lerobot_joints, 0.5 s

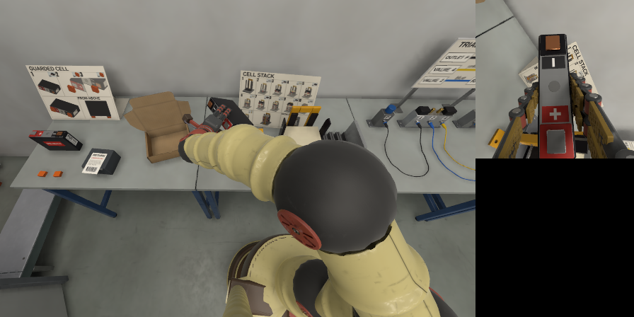R joints -54 -8 50 93 88 -51 62, 561 362 323, 90 -9 -43, 36 -41 83, 44. Torso joints 273. Base. Camera 44 210 897, 49 8 -86, 17 -98 0
{"j1.pos": -53.9, "j2.pos": -7.7, "j3.pos": 49.9, "j4.pos": 93.4, "j5.pos": 88.0, "j6.pos": -50.9, "j7.pos": 61.6, "grip.pos": 34, "t1.pos": 273.4, "forward.pos": 0.0, "left.pos": 0.0, "turn_left.pos": 0.0}

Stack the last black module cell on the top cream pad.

{"j1.pos": -47.9, "j2.pos": -18.2, "j3.pos": 58.0, "j4.pos": 101.9, "j5.pos": 58.6, "j6.pos": -53.7, "j7.pos": 67.8, "grip.pos": 26, "t1.pos": 273.8, "forward.pos": 0.1, "left.pos": 0.0, "turn_left.pos": 0.0}
